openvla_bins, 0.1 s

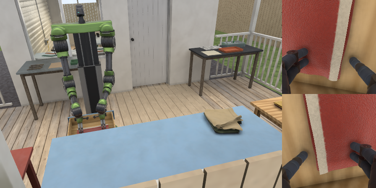R -565 340 1933, 7 93 35, 23 33 -92, 86, tips 0 -53 145, 12 51 146, -12 50 146. L -364 311 1973, 6 94 35, -23 -33 92, 84, tips 0 51 146, 12 -50 146, -12 -50 146. Base. Camera 1857, -4 -89 -45

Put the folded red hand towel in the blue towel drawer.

128 128 129 129 128 128 190 128 128 128 128 129 128 128 129 128 128 128 129 129 128 128 182 128 129 128 128 128 128 128 127 128 128 128 128
